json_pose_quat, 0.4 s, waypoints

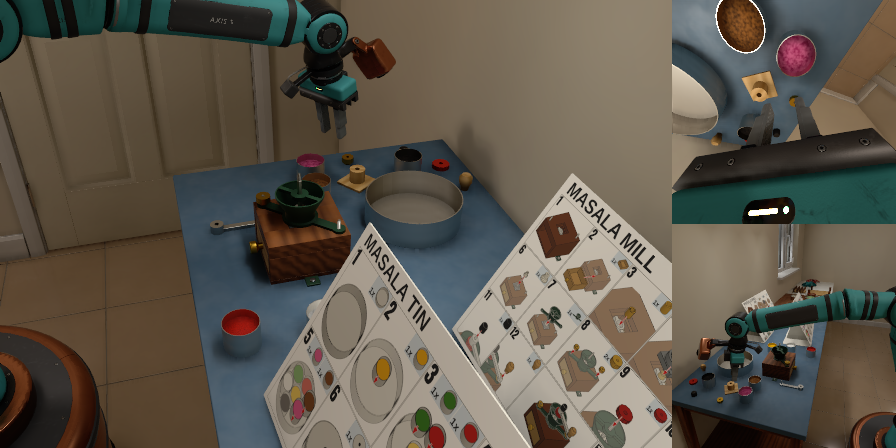R 860 49 116, 16 7 -98, -44 90 -1, 31. Camera 364 -1056 747, 34 74 -58, 91 -41 1
{"arm": {"position": [0.860, 0.049, 0.116], "rotation": [0.087, -0.224, 0.970, 0.017], "gripper": 0.031}}

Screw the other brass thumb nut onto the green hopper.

{"arm": {"position": [0.903, 0.081, 0.088], "rotation": [0.017, -0.456, 0.890, 0.005]}}
